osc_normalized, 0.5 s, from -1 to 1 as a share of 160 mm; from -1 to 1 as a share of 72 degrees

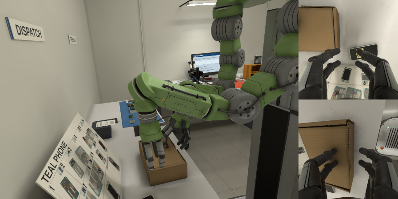R 427 -43 871, 29 1 -96, -96 -3 -29, 55, tips 18 -36 147, 18 35 146, -18 36 147, -18 -36 147. L 557 150 945, -5 0 -100, -2 100 0, 39, tips 18 27 147, 18 -28 146, -18 -28 147, -18 28 147. Base. Camera 645 667 1320, -16 -94 -29, -98 19 -8

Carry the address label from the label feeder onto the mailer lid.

[0.002, -0.252, 0.353, 0.000, 0.000, 0.000, 0.13, 0.000, 0.000, 0.000, 0.000, 0.000, 0.000, 0.000, 0.000, 0.000, 0.000, 0.009, -0.001, 0.001, 0.001, -0.001, 0.000, 0.000, 0.000, 0.38, 0.000, 0.000, 0.000, 0.000, 0.000, 0.000, 0.000, 0.000, 0.000, 0.000, 0.000, 0.000, 0.000, 0.000, 0.000]
